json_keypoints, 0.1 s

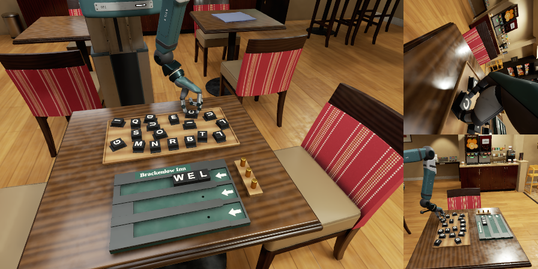R 375 231 786, 38 -17 -91, 41 91 0, 20, tips 15 22 124, 16 71 125, 6 43 71. Camera 1182 -1 1328, -74 25 -62, 32 95 1
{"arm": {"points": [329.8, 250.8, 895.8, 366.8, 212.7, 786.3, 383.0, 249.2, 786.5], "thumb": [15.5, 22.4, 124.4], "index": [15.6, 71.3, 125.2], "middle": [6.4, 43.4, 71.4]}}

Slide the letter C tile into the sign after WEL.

{"arm": {"points": [331.2, 251.0, 895.6, 370.0, 219.6, 785.7, 380.4, 242.2, 785.8], "thumb": [16.3, 28.8, 123.6], "index": [16.3, 65.0, 124.3], "middle": [6.4, 43.4, 69.2]}}
